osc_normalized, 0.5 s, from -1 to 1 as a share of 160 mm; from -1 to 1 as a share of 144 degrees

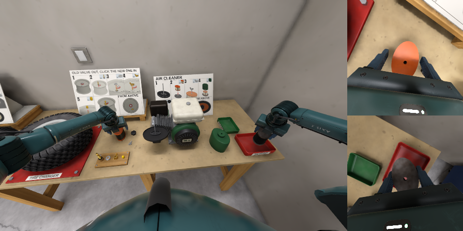R 458 -513 114, 21 -26 -94, -76 -65 1, 58. L 614 288 44, 35 12 -93, 31 -95 0, 85. Base. Head -5 42. Camera 113 -8 592, 74 -7 -67, -9 -100 0

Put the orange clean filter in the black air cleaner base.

[0.036, 0.016, -0.305, 0.000, 0.000, 0.000, 0.10, 0.000, 0.000, 0.000, 0.000, 0.000, 0.000, 0.10, 0.000, 0.000, 0.000, 0.000, 0.000]
